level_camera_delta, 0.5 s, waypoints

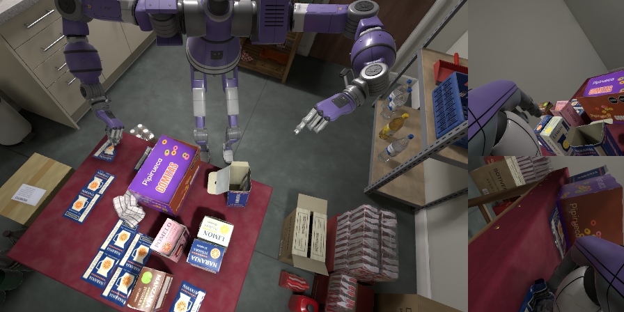R -463 864 543, -19 75 -63, 93 -7 -37, 0, tips 14 43 121, 16 56 125, 6 45 62, -10 43 55. L 263 557 422, -36 91 -22, 77 42 48, 72, tips 15 12 123, 15 -105 124, 7 -44 74, -10 -40 66. Base. Camera 877, 6 87 50, 100 -7 0

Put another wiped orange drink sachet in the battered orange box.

R489455504503502501500t502507498i503480493m500500500r500500500 L498500499500500500499t500500500i500500501m500500500r500500500 B500500500
